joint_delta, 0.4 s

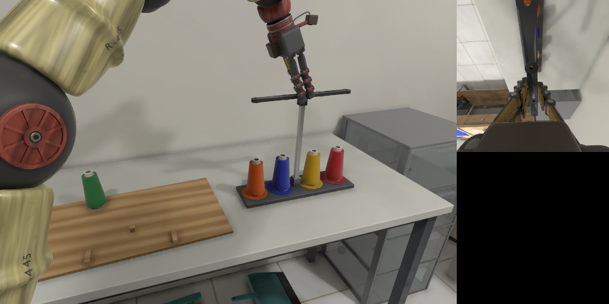R joints 45 26 16 54 -19 68 -129, 522 -610 318, -1 -41 -91, 100 -2 0, 21. Torso joints 102. Camera -155 -194 506, 87 -25 -43, -29 -96 -2

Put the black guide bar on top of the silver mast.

R500495510513498483506490
